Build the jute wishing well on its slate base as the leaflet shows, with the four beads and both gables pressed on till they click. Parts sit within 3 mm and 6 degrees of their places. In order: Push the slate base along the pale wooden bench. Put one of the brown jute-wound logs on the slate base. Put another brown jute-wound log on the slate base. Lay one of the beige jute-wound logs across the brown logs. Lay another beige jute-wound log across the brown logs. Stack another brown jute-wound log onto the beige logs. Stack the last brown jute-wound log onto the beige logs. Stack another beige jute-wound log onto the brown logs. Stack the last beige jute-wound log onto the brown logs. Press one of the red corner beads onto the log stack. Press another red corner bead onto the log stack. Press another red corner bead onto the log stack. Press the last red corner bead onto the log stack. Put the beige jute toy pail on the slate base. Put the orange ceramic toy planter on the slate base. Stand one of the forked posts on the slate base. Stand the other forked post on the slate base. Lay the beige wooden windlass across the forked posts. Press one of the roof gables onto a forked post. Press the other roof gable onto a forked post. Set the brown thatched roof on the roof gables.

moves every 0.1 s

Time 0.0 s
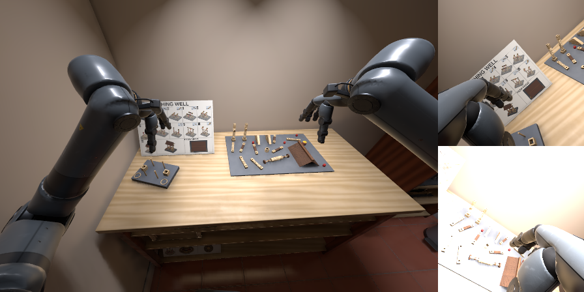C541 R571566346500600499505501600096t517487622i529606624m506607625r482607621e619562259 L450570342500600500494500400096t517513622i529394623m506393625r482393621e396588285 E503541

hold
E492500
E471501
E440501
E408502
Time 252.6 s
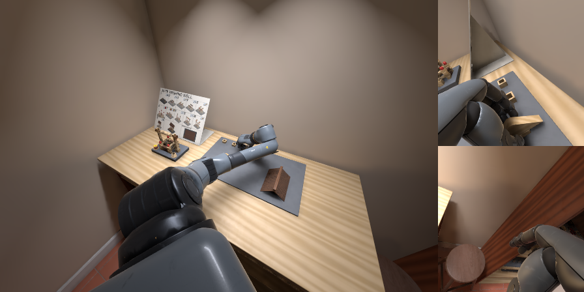C539 R636566229499600500587501550096t517487622i529606623m506607625r482607621e590563141 L538640418512596524584504446022t516473624i525433625m506435625r487460566e483601336 E560539

Lt500496500i500505500m500506500
Lt500496500m500506500
Lt500496500i500505500m500506500
Lt500496500i500505500m500506499
Lt500496500i500505500m500506499
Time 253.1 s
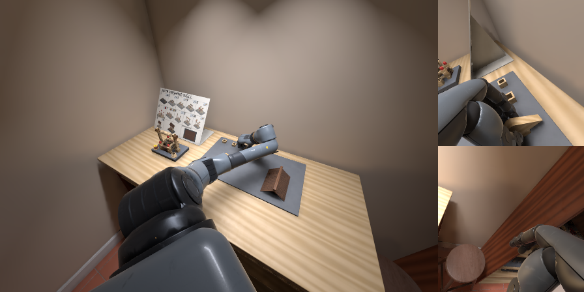C539 R636566229499600500587501550096t517487622i529606623m506607625r482607621e590563141 L538640418512596524584504446012t517469624i525439625m506442625r487460566e483601336 E560539

Lt500499500i500501500m500501500
Lt501491497i500503498m500504498r500500499
Lt502483494i500506497m500507496r500500497
Lt503478492i499510497m500510495
Lt502480493i499510497m500510495r500500497
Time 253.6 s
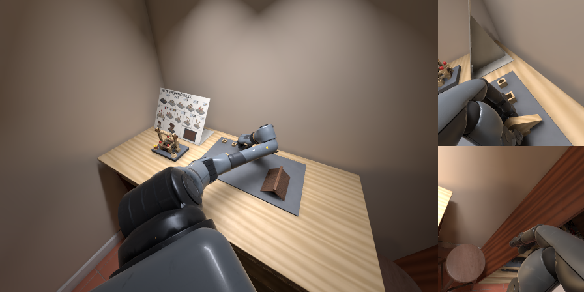C539 R636566229499600500587501550096t517487622i529606623m506607625r482607621e590563141 L538640418512596524584504446009t517467623i525440625m506443625r487460564e483601336 E560539

L499496500r500500497
L500491500
L499484500r500500497
R500500500 L496478500e494494505
L484476500r500499497e483495505
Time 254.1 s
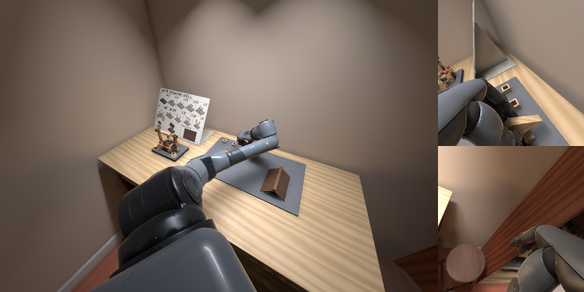C539 R636566229499600500587501550096t517487622i529606623m506607625r482607621e589563141 L537632418512596524584504445009t517467623i525440625m506443625r487459560e481600337 E560539

L467477499e469498503
R499499501 L452479499500499500500e458500499
L443481499r500499498e452499495
L440482498e451497492
L440481497e452496489
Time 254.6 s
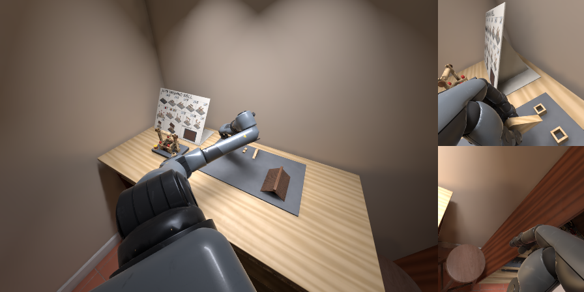C539 R636566229499600500587501550096t517487622i529606623m506607625r482607621e590563142 L509622417512596525584504446009t517467623i525440625m506443625r487458557e459599336 E560539

R500501499 L441480497e456496487
L442481497e459495485
R500500499 L441481497e461494483
L440481497e465495481
L440481497500499501500e469496480
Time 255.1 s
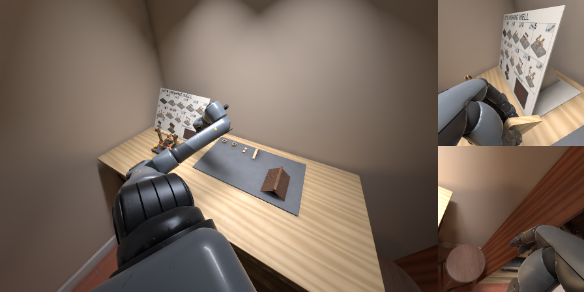C539 R636566229499600500587501550096t517487622i529606623m506607625r482607621e590563141 L480612416512596524584503446009t517467623i525440625m506443625r486458556e436596327 E560539

L440482497e471495479
L440482497500499500500e474495480
L440481497e477495480
L443483497e481495482
L448486498500499501500e484495484
